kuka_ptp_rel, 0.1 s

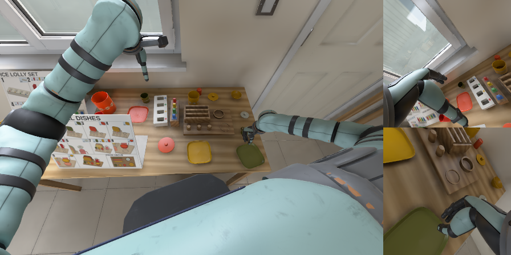R joints 4 73 -41 103 69 -58 49, 280 -421 59, -46 0 -89, 89 -1 -46, 13, tips 12 27 104, 18 52 105, 3 52 105. L joints 74 17 -40 92 84 -136 111, 522 -13 426, 0 0 -100, -100 0 0, 81, tips 13 10 103, 18 -89 104, 3 -89 105. Torso joints 323. Base. Camera 85 -25 727, 48 -18 -86, -33 -94 2

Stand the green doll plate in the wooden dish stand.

R: PTP_REL {A1 0.19, A2 -1.49, A3 -0.42, A4 -1.81, A5 -0.96, A6 0.83, A7 -1.14}
R: GRIP(12.9)
